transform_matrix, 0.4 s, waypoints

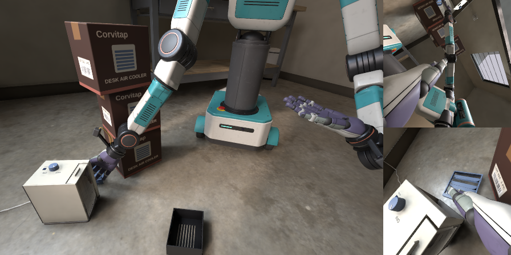R 566 -480 92, 83 -21 -51, -51 -64 -57, 26, tips 56 104 74, 27 140 93, 4 150 97, -18 141 93, -40 121 80. L 420 187 456, 4 -35 93, 33 89 32, 27, tips 56 -104 74, 27 -141 92, 5 -150 97, -17 -142 92, -40 -121 80. Camera 919 -44 575, -85 -19 -49, -24 97 5
right matrix: 0.215 -0.511 0.832 0.566 -0.736 -0.645 -0.205 -0.480 0.642 -0.569 -0.515 0.092; gripper: 0.026; thumb: 0.056 0.104 0.074; index: 0.027 0.140 0.093; middle: 0.004 0.150 0.097; ring: -0.018 0.141 0.093; little: -0.040 0.121 0.080
left matrix: 0.941 0.334 0.044 0.420 -0.298 0.887 -0.352 0.187 -0.157 0.319 0.935 0.456; gripper: 0.027; thumb: 0.056 -0.104 0.074; index: 0.027 -0.141 0.092; middle: 0.005 -0.150 0.097; ring: -0.017 -0.142 0.092; little: -0.040 -0.121 0.080

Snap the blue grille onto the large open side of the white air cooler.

right matrix: 0.217 -0.512 0.831 0.567 -0.737 -0.644 -0.204 -0.479 0.640 -0.569 -0.517 0.088; index: 0.027 0.140 0.092; ring: -0.018 0.142 0.093
left thumb: 0.055 -0.104 0.074; middle: 0.005 -0.149 0.098; little: -0.040 -0.120 0.080
